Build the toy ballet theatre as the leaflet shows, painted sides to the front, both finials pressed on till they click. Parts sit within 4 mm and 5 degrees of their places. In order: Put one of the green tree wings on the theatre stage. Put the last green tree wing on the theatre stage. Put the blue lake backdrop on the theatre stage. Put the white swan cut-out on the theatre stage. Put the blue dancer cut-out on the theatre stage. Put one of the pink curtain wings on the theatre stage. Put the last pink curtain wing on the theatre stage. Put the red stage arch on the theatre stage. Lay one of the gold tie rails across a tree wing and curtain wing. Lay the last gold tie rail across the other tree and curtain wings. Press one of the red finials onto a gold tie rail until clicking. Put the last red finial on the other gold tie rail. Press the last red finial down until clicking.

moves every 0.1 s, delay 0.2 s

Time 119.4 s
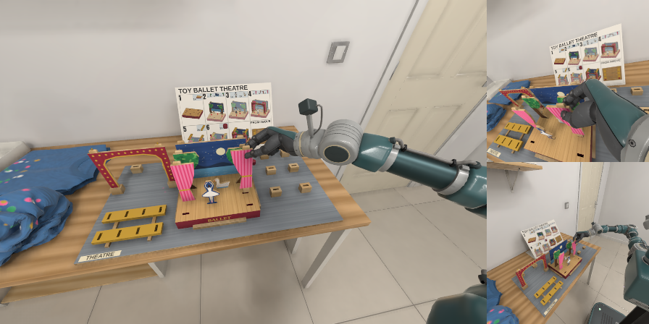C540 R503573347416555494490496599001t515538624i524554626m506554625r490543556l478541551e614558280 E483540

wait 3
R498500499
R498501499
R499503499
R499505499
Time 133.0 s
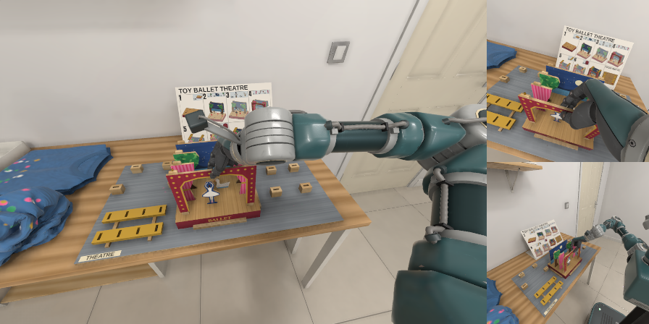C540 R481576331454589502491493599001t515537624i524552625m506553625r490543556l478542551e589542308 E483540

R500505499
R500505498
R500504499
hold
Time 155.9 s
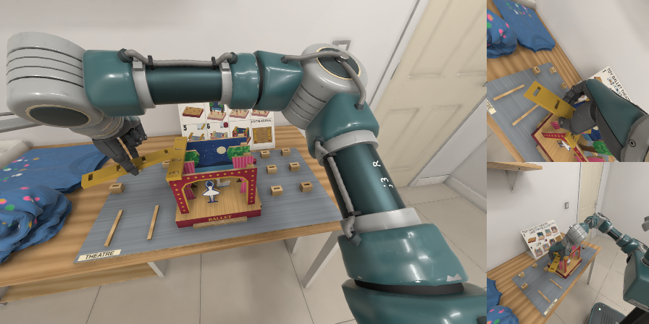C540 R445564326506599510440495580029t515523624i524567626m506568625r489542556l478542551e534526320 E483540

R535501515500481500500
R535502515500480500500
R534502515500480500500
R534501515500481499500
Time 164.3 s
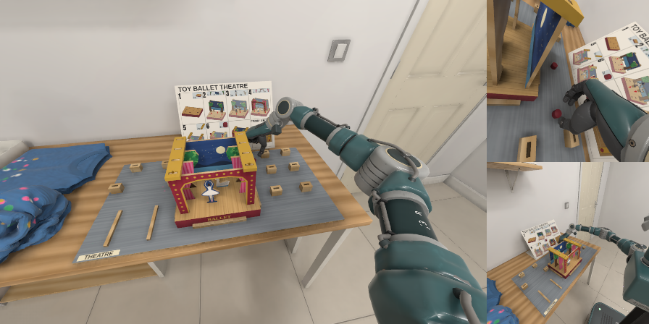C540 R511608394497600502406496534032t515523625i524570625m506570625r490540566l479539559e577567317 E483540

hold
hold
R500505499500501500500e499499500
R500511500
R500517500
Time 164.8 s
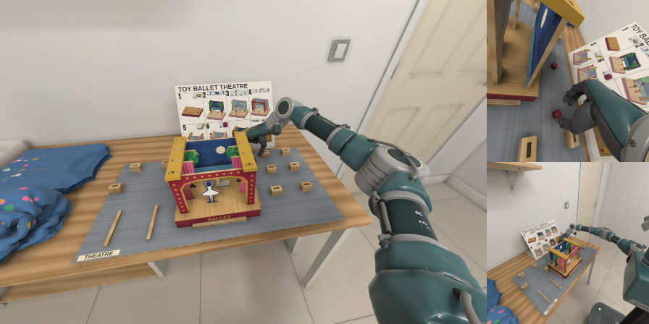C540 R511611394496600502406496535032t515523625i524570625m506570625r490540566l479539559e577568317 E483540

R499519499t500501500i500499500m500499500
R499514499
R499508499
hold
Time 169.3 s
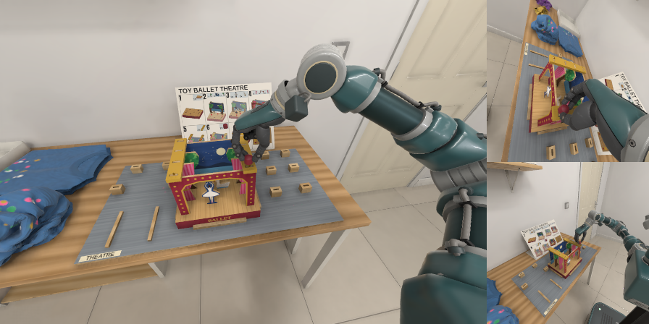C540 R504567334496600502407496535014t515533624i523563625m506561625r490543556l478542551e598552301 E483540

hold
R500500499t500513496i499492497
R501501499
R501503499
R500504498
R500504499
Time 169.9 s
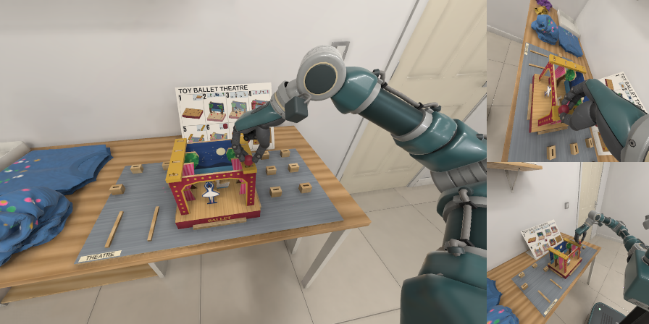C540 R504567334496600502406496535013t515533624i524562625m506560625r490543556l478542551e599553301 E483540

R500504499
R499505499
R499505499
R499499499
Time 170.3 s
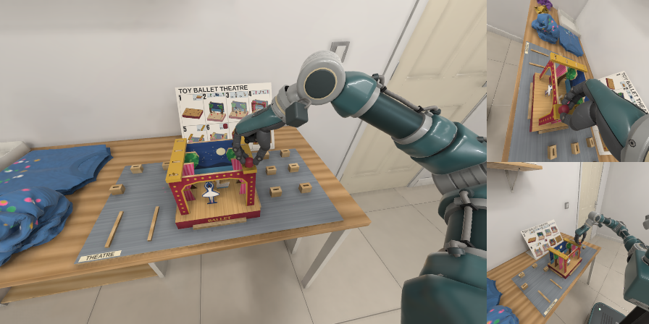C540 R504569334496600502406496535013t515533624i524562625m506561625r490543556l478542551e600553301 E483540

hold
R499500499
hold
hold
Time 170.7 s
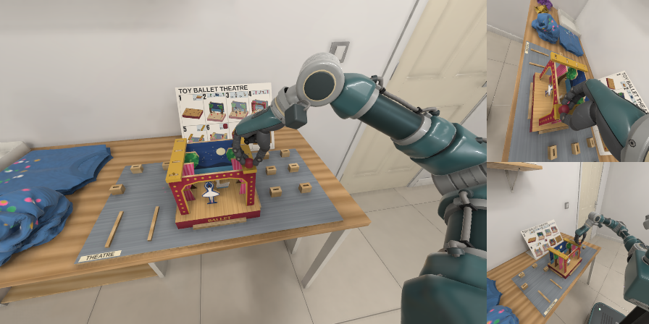C540 R504570334496600502406496535013t514533624i524562625m506560625r490543556l478542551e599554301 E483540

hold
hold
R499501499t502522492i498489496m500491496
R499503499t503526489i498486495m500488495
R499505498t503527489
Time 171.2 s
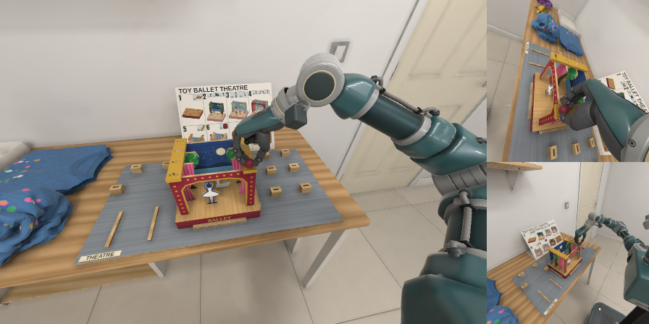C540 R504570334496600502406496535013t514533624i524562625m506560625r490543556l478542551e599554301 E483540

R499507498
R499509499i497486495
R499511499
R499512499
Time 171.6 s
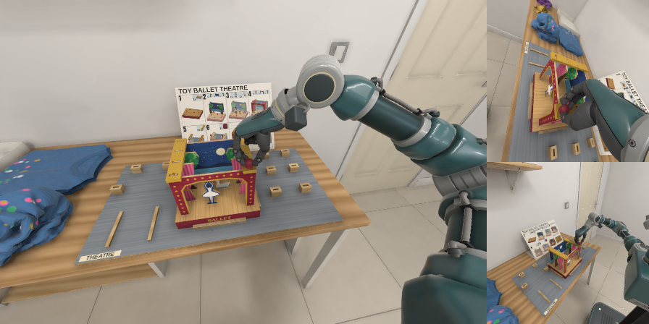C540 R504570335496600502407495535012t514534624i524562625m506560625r490543556l478542551e600554301 E483540

R499514498t504527489i498488496m499487495
hold
R499508498
R498505498
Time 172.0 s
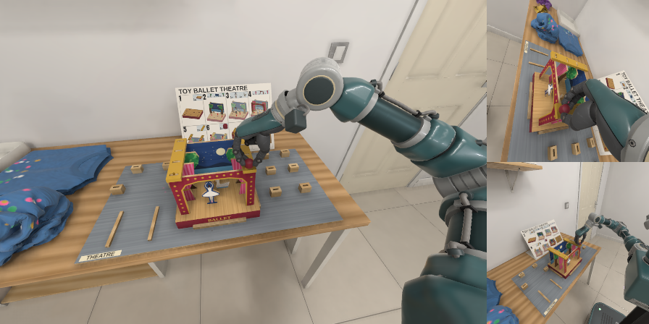C540 R504571335495600503407495535011t513534624i524562625m505559624r490543556l478542551e600555301 E483540

R498502499
R498501498
hold
hold
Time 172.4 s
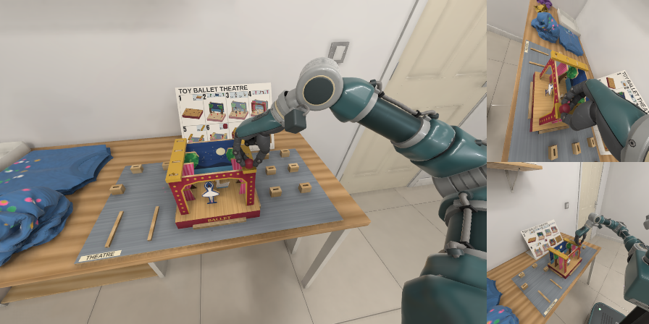C540 R504571335496600502407496535011t513534624i525562625m505559625r490543556l478542551e600554301 E483540

R499499498
hold
hold
hold
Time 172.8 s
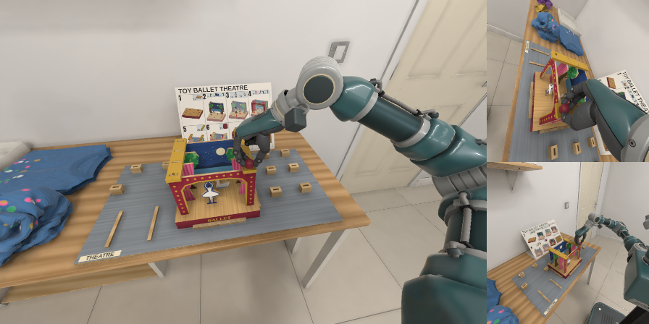C540 R504571334496600502407496535011t513534624i525562625m505559625r490543556l478542551e600554300 E483540

Rt504526489m500489494
R499500499t502513496i498494498m500495497
Rt500499500i500501500m501500500
Rm500501500
Rt500499500i500501500m500501500
Rt500499500i500502500m500502500
Rt500498500i500503500m500504500
Rt501492500i500507500m500509500r500498503l500499503
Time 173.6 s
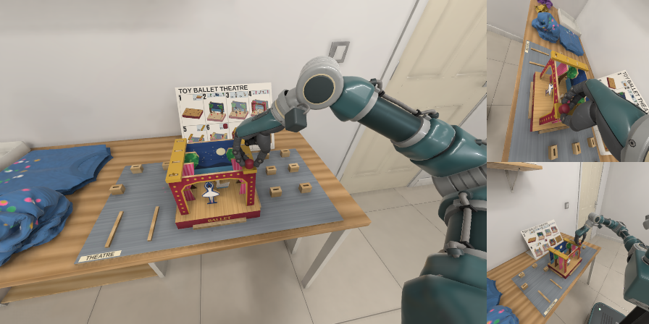C540 R504571334496600502406496535016t513531624i525565625m505561625r490543556l478542551e600554300 E483540

Ri499505500m501507500r500498506
Rt501495500i499501500r500498506l501497504
Rt501499500r500500502l501499504
R499496498r500500502l501499504
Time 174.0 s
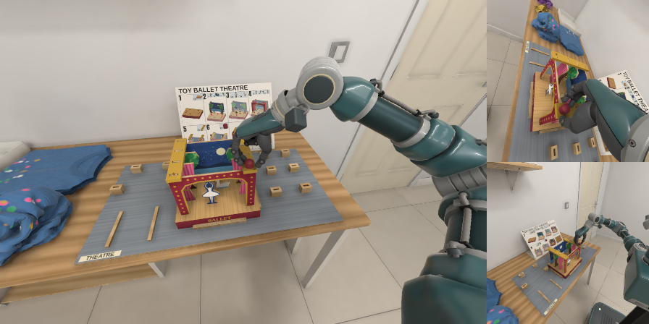C540 R504571334496600502406496535030t514524624i524570625m506569625r490540561l478540555e600554300 E483540

R499491498r500500502l500500503
R498485499
R499481499r500500502l500500501
R499481499r500500502
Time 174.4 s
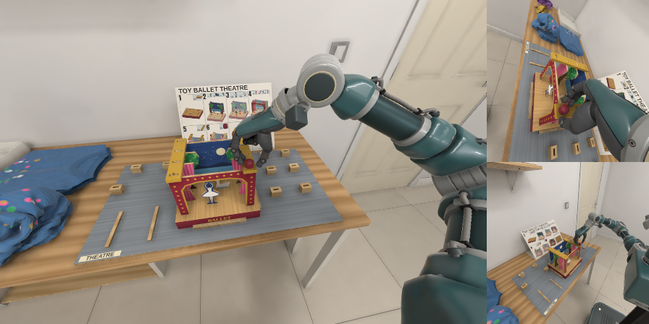C540 R504568334496600502406496535030t515524624i524569625m506569625r490540564l479539558e599553301 E483540

R499486498
R499492499
hold
hold
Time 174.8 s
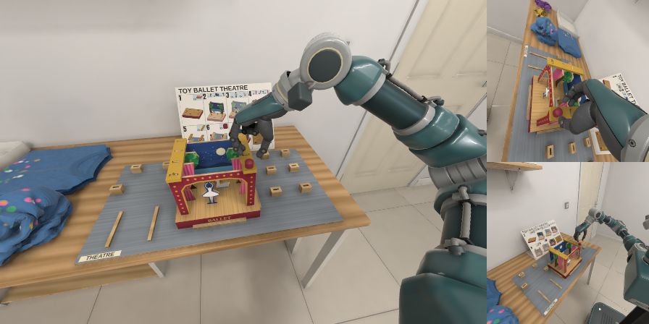C540 R504562334496600502406496535030t515524624i524569625m506569625r490540566l479539559e597551303 E483540

hold
Rt500499500i499503501m500499500
Rt500490502i498512503m500491494
Rt500477502i496525502m499481477
Rt500470499i495530498m500477460
Rt500475496i494522495m501487461
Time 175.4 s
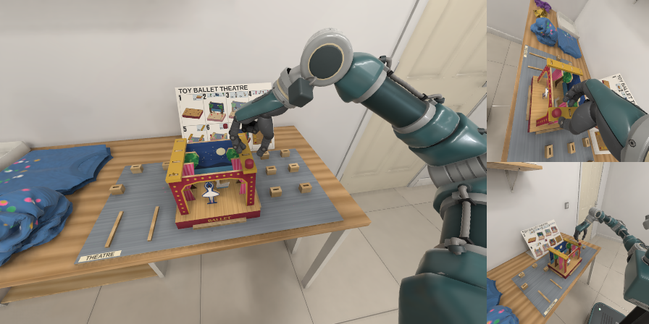C540 R504561334496600502406496535043t515513627i522584628m505557615r490540566l479539559e597551303 E483540

hold
Ri497504498m500499490
Rm500499496
Rm500500498
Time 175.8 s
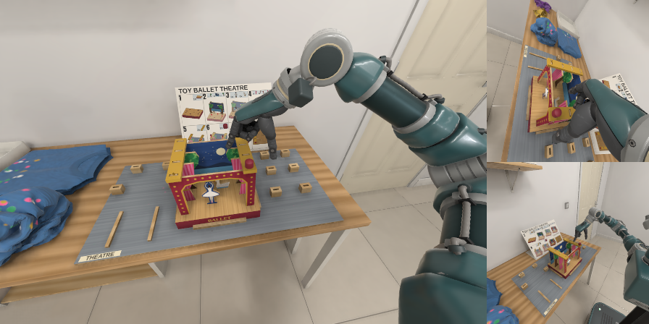C540 R504561334496600502406496535069t515489623i516602625m506544577r490540566l479539559e597551303 E483540

hold
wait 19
R496495505498501501500t501504501i500501500
R491491514495503503500t501513502i500495500
R483492527491505505500t500518501i500489500
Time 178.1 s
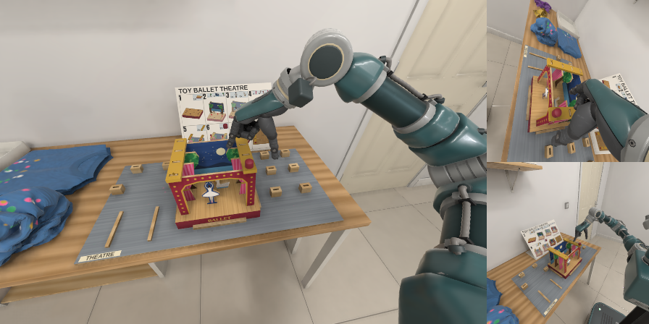C540 R504561335496600501407496535069t515488623i515601625m506544574r490540566l479539559e596551303 E483540

R478496536488506507500t500515501i500489500
R475499542487507508500t500512500i500489500e474502520
R474501544486508509500t500513500i500488500e471501520
R473501545486508509500t500514500i500489500
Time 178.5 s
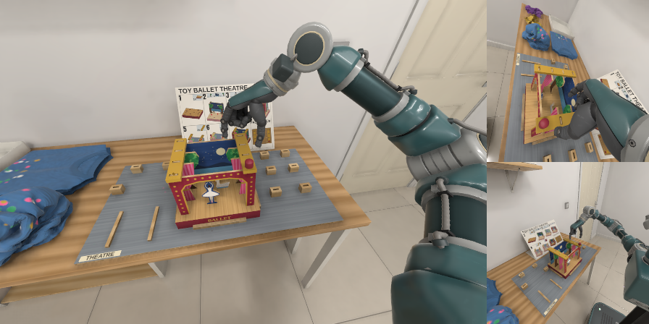C540 R496559347487598487410494543045t515506624i515589626m506544574r490540566l479539559e587551311 E483540

R473502545486508509500t500511500i500489500
R473503545486508509500t500501500i500497500
R474505544486508509500t501509498i501488498m500500498r500500499l500500499
R475513542487508508500t500502500i500496500m500500501r500500501l500500501
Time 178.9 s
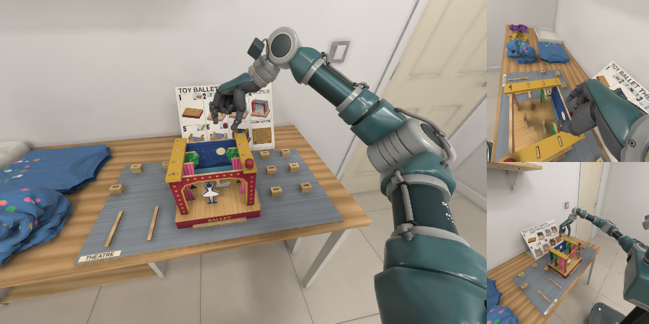C540 R485559366472591468416493554023t515521624i515575626m506544574r490540566l479539559e571552320 E483540

R477525538488507508500t500506499i500492499m500499500r499500500l501500500e460510512
R481537530491506506500t501515496i502484496m500500498r500500498l500501498
R487546521494505504500t499498500i499502500m500500501r500500501l500501500
R492551512496503503500r500500501l500500501
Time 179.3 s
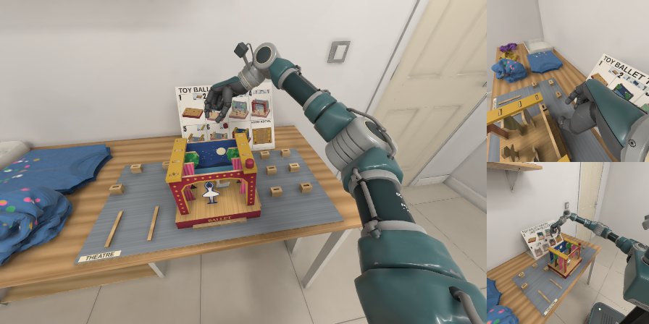C540 R474566383458579455423496564013t515527624i516567625m506543574r490540566l479539559e554557325 E483540

R495553506498502502500t499491502m500500502
R497554502
R499553499e498524498
R500547498e497520499
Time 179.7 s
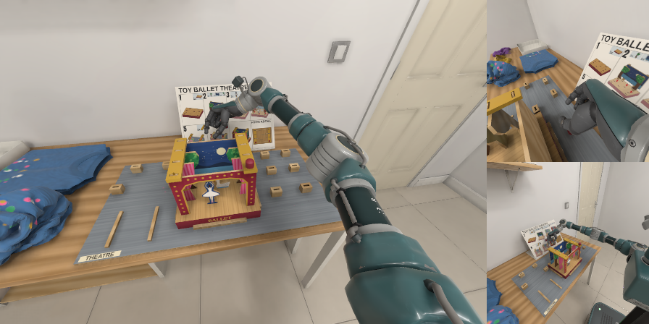C540 R471591389453574452426497567018t515524624i515570625m506543575r490540566l479539559e551569325 E483540

R500538499e495517498
R499528498
R500517498
R500508498
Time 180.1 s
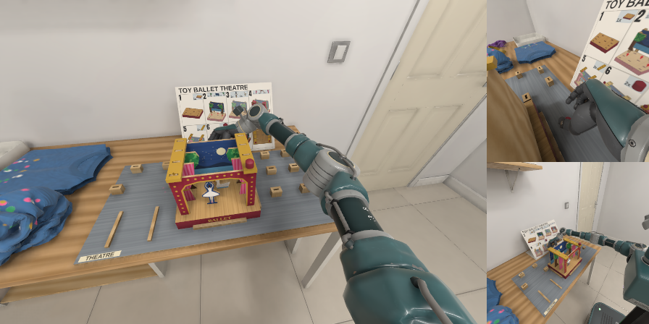C540 R471608389453574452426496567018t515524624i515570625m506543575r490540566l479539560e550576324 E483540

hold
hold
hold
hold
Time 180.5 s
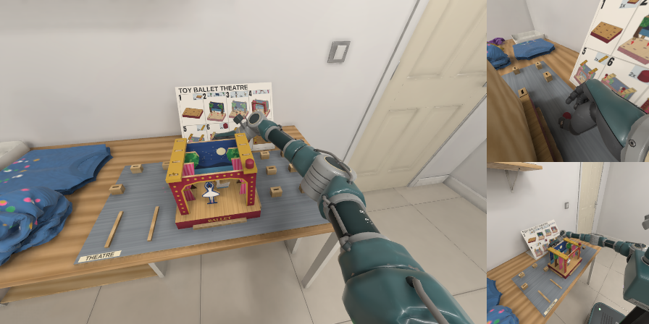C540 R471611389453575452426496567018t515524624i515570625m506543575r490540566l479539559e550578324 E483540

hold
R500504499
R500510499
R499516499
R499517499t500501500i500499500
R499514498t501504500i501497500m500500499
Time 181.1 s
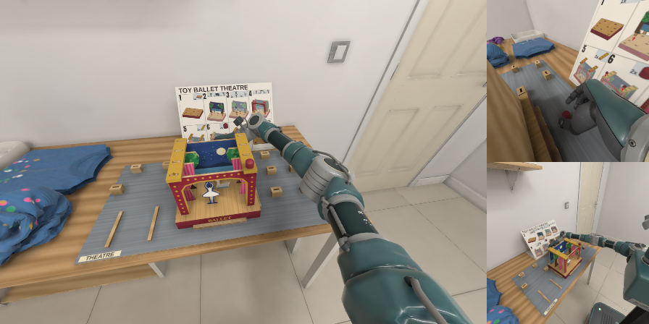C540 R471615389453575452426496567018t515524624i515570625m506543575r490540566l479539559e549579324 E483540

R500508498500500500500t500501500i500499500
R500503498t500504500i500497500
Rt500498500i500501500m500500501
Ri500501500
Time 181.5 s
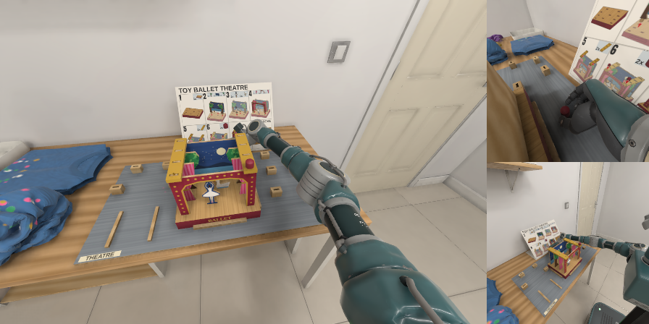C540 R471619389453574452426496567015t515526624i515569625m506543574r490540566l479539559e548581323 E483540

Rt500501500i500498500
Rt500504500i499496500
hold
Rt500504500i500496500
Rt500503500i501495500
Rt500503500
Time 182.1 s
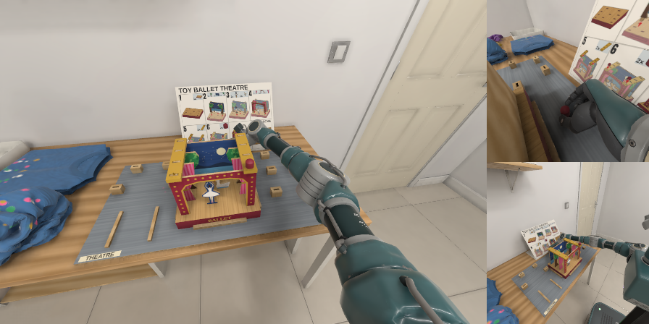C540 R471619389453575452426497567011t515529624i515566625m506543575r490540566l479539560e548581323 E483540

Rt500501499i500498499
Rt501507498i501493498m500500498r500500498l500500499
Rt501512496i501488496m500500497r500500497l501500497
Rt501513496i502487496m500500497r500500497
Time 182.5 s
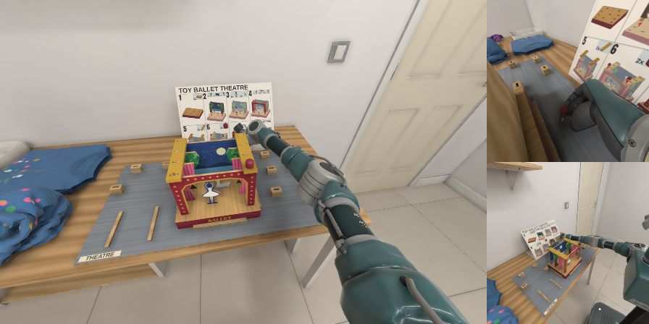C540 R471619389454575452426497567009t515530624i515563625m506543575r490540566l479539559e548581323 E483540

Rt501513496m500500497r500500497l501501497
Rm500500497r500500497
Rm500500497r500500497l500500498
Rt501512497m500500497r500500497l500500498
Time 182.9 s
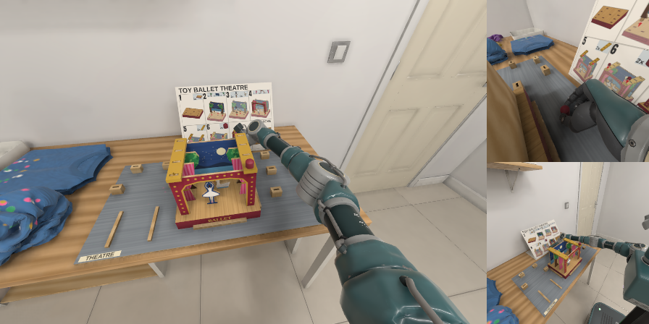C540 R471619389453575452426497567007t515531623i516562625m506543571r490540562l479540556e548581323 E483540

hold
R500498498m500500497r500501497l500501498
R500490498
R500480499m500500497l500501498
R499466499
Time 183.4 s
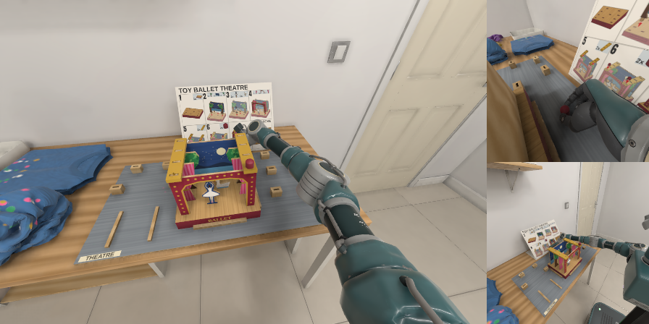C540 R471618389454575452426497567007t515531624i516562625m507544566r490541557l479541552e548581323 E483540

R499456498m500501498r500501499l500501499e504479504
R499449498e502475505
R500447498e501474504
R499446496500499500500r499502499e498473504
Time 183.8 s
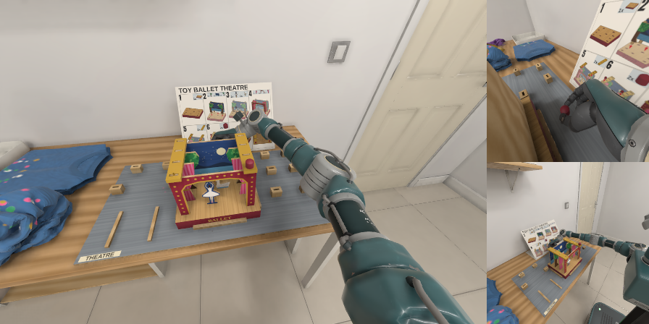C540 R471601389453575452426496567007t515531624i516562625m507544563r490541556l478542551e550573325 E483540

R498446493500497500500
R496448487500495500500
R495451481500493500500
R493460471500489500500
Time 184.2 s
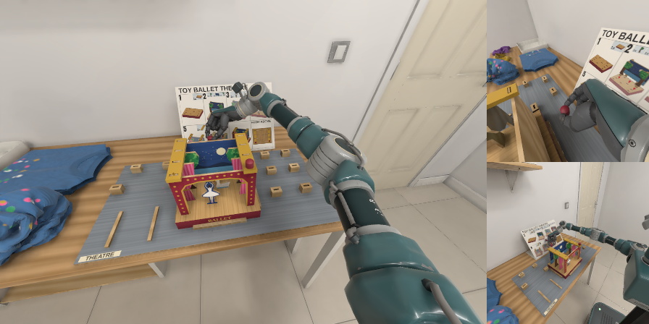C540 R471581387455575451424496565007t515531624i516562625m507545563r490543556l478542551e550562326 E483540

R491469463500485500500
R490483458500483500500e499493501
R489493455500482500500
R489500454499481500500
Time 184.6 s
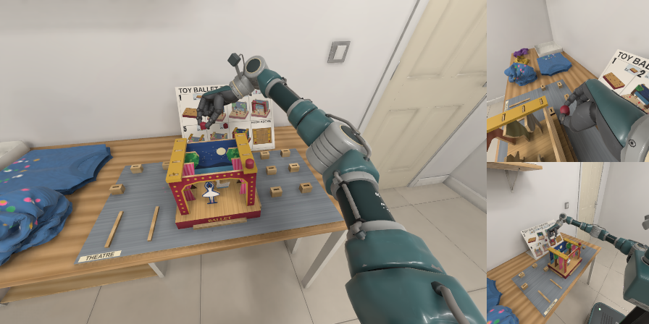C540 R468565375464575444414496550007t515531624i516562625m507545563r490543556l478542551e550557326 E483540

R489501454499481500500
R488501454500481500500
R489501454500482500500
R489501454500482500500
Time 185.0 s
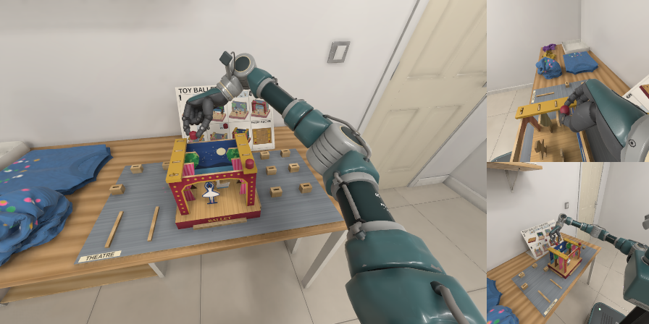C540 R464565355481575436403497525007t515531624i516562625m507545563r490543556l478542551e550560326 E483540

R489501455500482500500e491503501
R490502460499484500500
R492503467499487500500
R494503476500491500500
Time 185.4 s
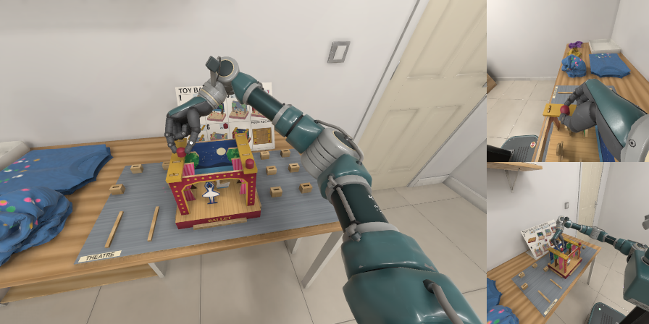C540 R460565336499575434400497498007t515531624i516562625m507545563r490543556l478542551e546561326 E483540

R496503484500494500500
R498502492500497500500
Rt502513496
hold
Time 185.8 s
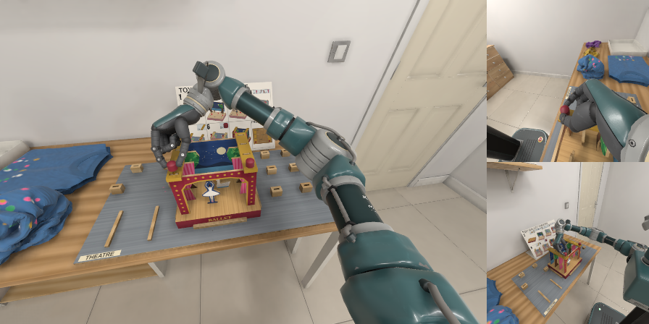C540 R459567327507575434401497486007t515531624i516562625m507545563r490543556l478542551e544563327 E483540

hold
hold
R499501499
R499502500
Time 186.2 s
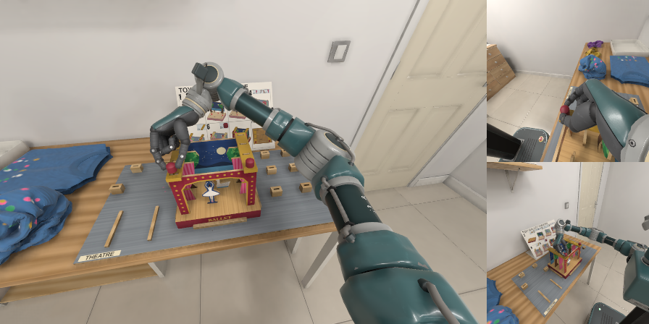C540 R459567327507575434401497486007t516531624i516562625m507545563r490543556l478542551e544563327 E483540

R499503500
R500504499
R500505498
R500505499
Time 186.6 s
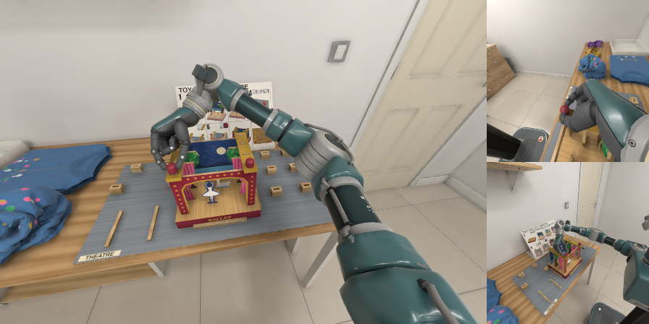C540 R459568328507575434401497486007t516531624i516562625m507545563r490543556l478542551e544563327 E483540

R499505499
R499505499
R499504498
R499499499
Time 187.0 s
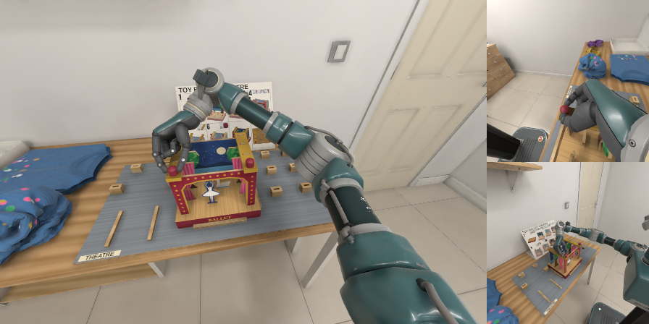C540 R458570328507575434401496486007t517531624i516562625m507545563r490543556l478542551e545565327 E483540

hold
hold
R500500498
hold
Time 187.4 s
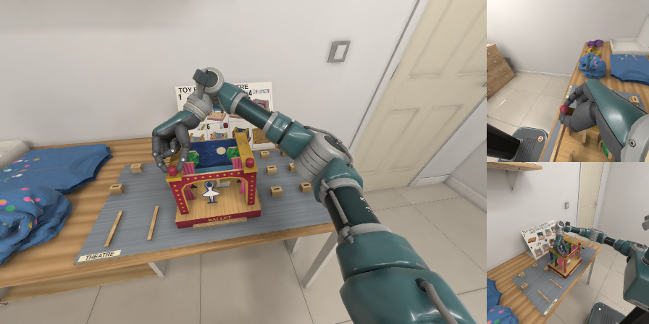C540 R458570328507575434401497486007t517531624i516562625m507545563r490543556l478542551e544564327 E483540

hold
Rt500507498i501493498
Rt500501500i500499500
Rt500499500i500501500
Rt500499500i500501500
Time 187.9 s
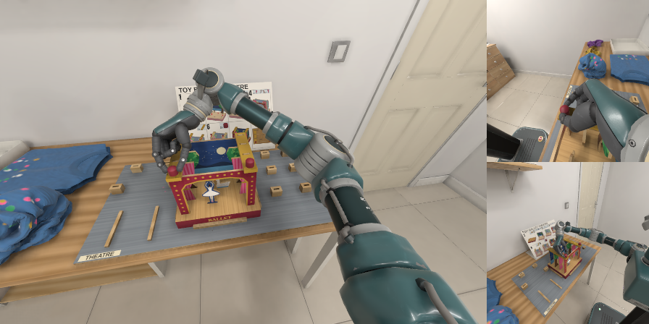C540 R459570328507575434401496486008t516531624i516563625m507545563r490543556l478542551e545564327 E483540

Rt500498500i500502500
Rt500498500i500502500
Rt500498500i500502500
Rt500498500i500502500m500499504r500498504l501498502
Rt499498500i499502500m500500506l500499503
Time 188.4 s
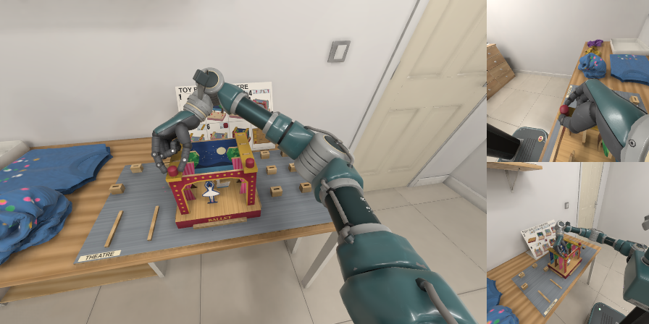C540 R459570328507575434401497486013t516528624i516566625m507545563r490543556l478542551e545564327 E483540

Rt499498500m500500506r500498507l501498505
R499499498502500500500i500501500m500500506l500499504
R499499498505500501500m500499505r500500504l500500502
R500498497509500502500r500500502l500500502
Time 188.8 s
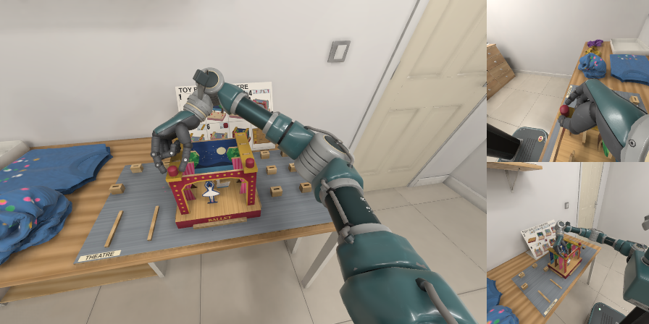C540 R459570328507575434401497486016t516526624i515568625m507544570r490540563l478540556e545564326 E483540

R500498496513500502500r500500502
R500498496516500502500r500500502
R499498495518500503500m499501501l501500501
R499498495518500503500l501500501
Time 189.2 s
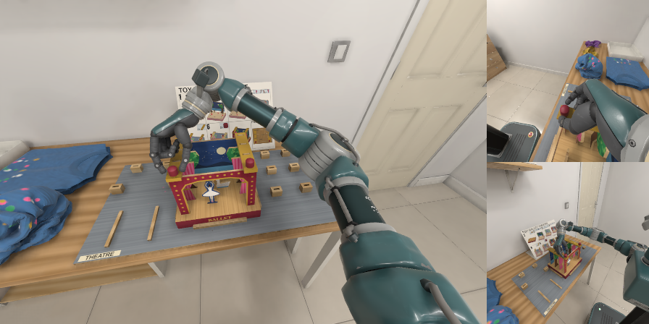C540 R459570327505586449401496485015t515525624i515569625m507543573r490540565l478540558e548562326 E483540

R500498496518500503500e512491499
R500498496518500503500l500499501e513489498
R500499495518500503500
R500500495517500503500
